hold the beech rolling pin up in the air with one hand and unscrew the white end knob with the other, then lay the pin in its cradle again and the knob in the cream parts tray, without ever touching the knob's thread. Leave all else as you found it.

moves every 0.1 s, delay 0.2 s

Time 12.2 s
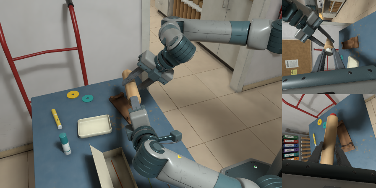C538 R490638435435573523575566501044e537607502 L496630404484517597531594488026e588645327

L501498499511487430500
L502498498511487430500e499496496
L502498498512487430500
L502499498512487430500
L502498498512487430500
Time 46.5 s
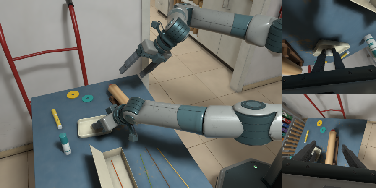C538 R491638458438577515573550547100e552602529 L457674421440568543435490425026e575611361

hold
hold
hold
L503498499500500500515
hold
hold
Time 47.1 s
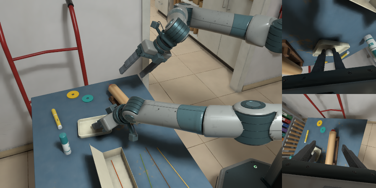C538 R491638458438577515573550547100e552602529 L457674421441568543435490425029e575610361

hold
L504497499
L507489497
L510478494500500501505
L516463490
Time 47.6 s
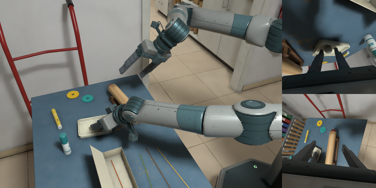C538 R491638458438577515573550547100e552602529 L457674421441568543434490425041e575610361

L521451486500500500526
L526442483
L528438482500500499516
L528439482
L526444483500501500507
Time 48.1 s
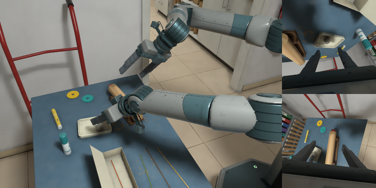C538 R491638458438577515573550547100e552602529 L462661417440568542435489425067e574592347

L521454486
L516465490
L510479495
L505489498
hold
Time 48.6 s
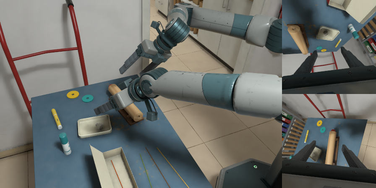C538 R491638458438577515573550547100e552602529 L472639410440568542435489425090e580570335

L502498499
hold
hold
hold
hold
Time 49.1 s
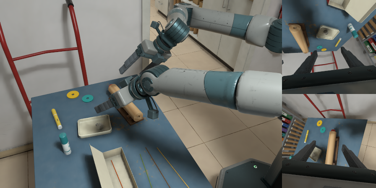C538 R491638458438577515573550547100e552602529 L472637410440568543434489425090e580568334

hold
hold
hold
hold
hold
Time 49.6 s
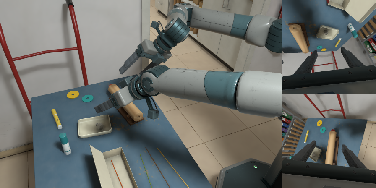C538 R491638458438577515573550547100e552602529 L472637410440568543434489425090e580568334

hold
hold
hold
hold
hold
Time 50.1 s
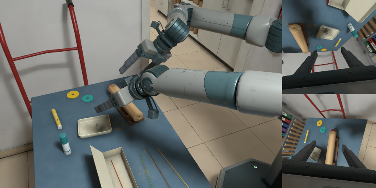C538 R491638458438577515573550547100e552602529 L472637410440568543434489425090e580568334

done
